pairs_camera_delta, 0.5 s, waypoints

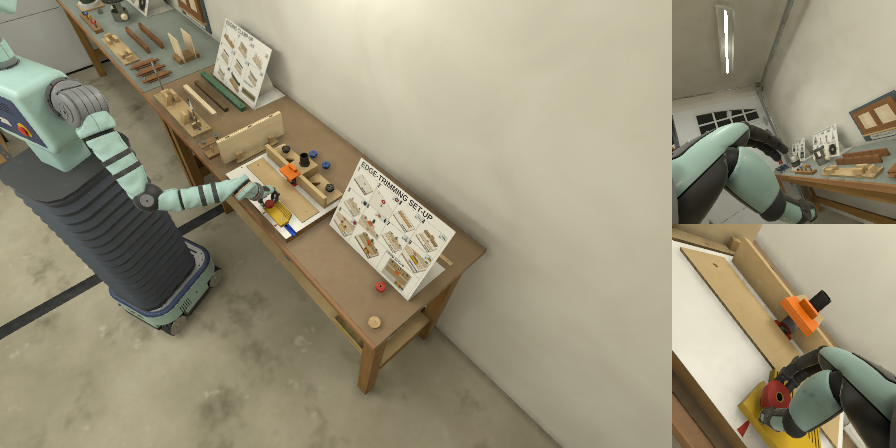R -258 -80 1466, 1 61 79, 68 -59 44, 28, tips 14 19 104, 20 60 105, 4 60 105. L -1362 -649 1668, 23 -23 94, 27 95 17, 60, tips 12 -3 104, 18 -76 105, 4 -76 105. Base. Camera 1182, 0 -61 -80

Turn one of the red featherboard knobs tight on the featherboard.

R: position x=-1 y=-1 z=+1 rotation rx=+0.3 ry=+13.6 rz=+18.0 grip=-15 thumb thumb_x=+2 thumb_y=+34 thumb_z=-14 index index_x=-2 index_y=-19 index_z=-6 middle middle_x=+0 middle_y=-18 middle_z=-8 | L: position x=+0 y=+0 z=+1 rotation rx=-0.1 ry=+0.0 rz=+0.0 grip=+1 thumb thumb_x=+0 thumb_y=+0 thumb_z=+0 index index_x=+0 index_y=+0 index_z=+0 middle middle_x=+0 middle_y=-1 middle_z=+0 | base forward=+0 left=+0 turn_left=+0.0
